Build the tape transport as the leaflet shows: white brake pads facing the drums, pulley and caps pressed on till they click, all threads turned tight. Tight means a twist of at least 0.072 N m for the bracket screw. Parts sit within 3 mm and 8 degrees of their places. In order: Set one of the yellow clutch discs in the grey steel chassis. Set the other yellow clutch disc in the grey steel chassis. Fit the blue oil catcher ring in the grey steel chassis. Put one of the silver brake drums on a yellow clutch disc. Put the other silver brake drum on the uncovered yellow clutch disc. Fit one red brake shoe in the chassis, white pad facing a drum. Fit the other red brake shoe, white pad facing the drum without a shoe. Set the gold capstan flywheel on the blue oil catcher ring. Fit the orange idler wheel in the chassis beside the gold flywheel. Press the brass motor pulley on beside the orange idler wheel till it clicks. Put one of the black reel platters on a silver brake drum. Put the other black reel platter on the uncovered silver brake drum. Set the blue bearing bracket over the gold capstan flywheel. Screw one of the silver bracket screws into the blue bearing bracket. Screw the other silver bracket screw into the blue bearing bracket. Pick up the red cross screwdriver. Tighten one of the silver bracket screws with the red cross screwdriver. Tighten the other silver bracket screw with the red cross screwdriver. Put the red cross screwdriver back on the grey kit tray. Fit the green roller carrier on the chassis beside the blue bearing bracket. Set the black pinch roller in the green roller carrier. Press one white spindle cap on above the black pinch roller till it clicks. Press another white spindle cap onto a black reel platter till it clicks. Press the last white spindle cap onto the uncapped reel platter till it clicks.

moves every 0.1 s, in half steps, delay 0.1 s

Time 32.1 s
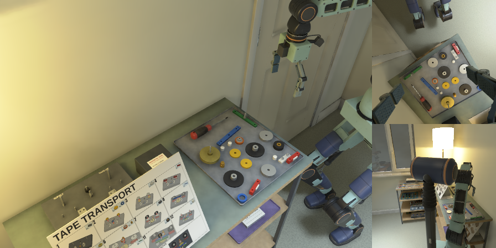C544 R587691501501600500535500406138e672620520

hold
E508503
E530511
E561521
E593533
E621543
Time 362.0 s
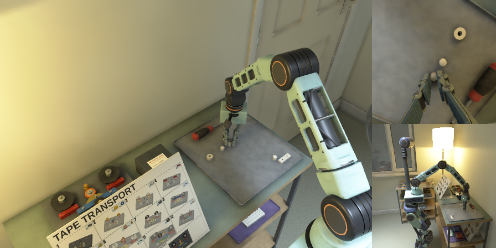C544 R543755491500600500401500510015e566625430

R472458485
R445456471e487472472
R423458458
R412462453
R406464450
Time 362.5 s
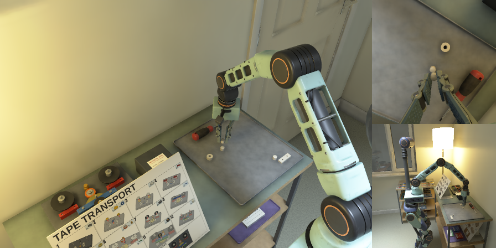C544 R530744483500600500401500510015e561618422

R408466451
R407464449499500502500
R407466449
R409470449
R405472448
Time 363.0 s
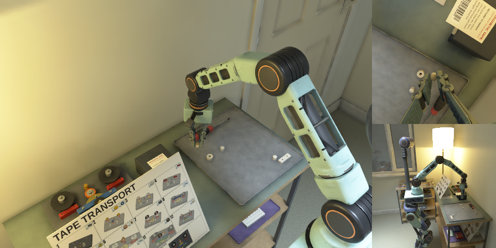C544 R505735469500600500401500510015e550616412

R403478449
R404484450
R406488446
R406490441
R408492436
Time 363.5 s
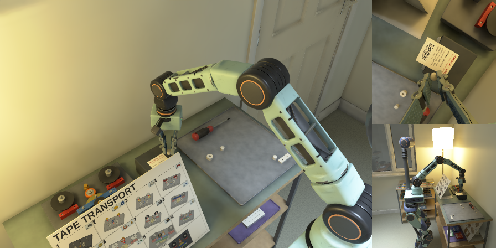C544 R479730454501600500401501510015e538621404

R413494431
R419494428
R420492424
R424492421
R425492419
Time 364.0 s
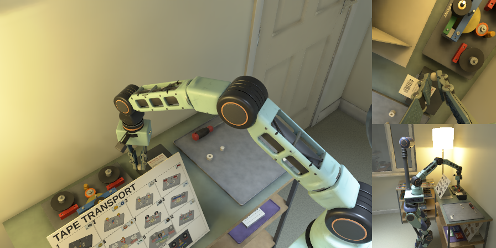C544 R456727434501600500401501510015e527627395

R425492419
R426494422
R430498426
R440502435
R456506456
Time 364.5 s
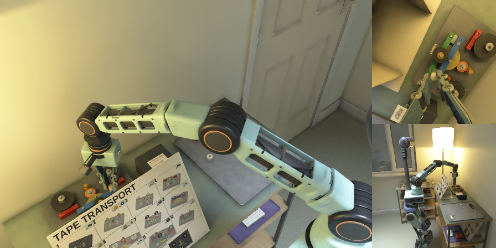C544 R436726413501600501401501510015e517638385

R473510472
R488508488
hold
R499498502499500502500
hold
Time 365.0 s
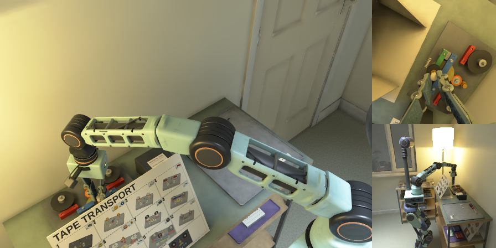C544 R432728407500600500401500510015e515642384

R500500500
R500506500
R500512500
R500514500
R500510500
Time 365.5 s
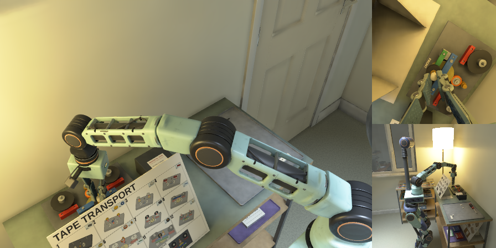C544 R431729408500600500401500510015e514642384

R500506500
hold
hold
hold
R500504500
R500508500500500500510
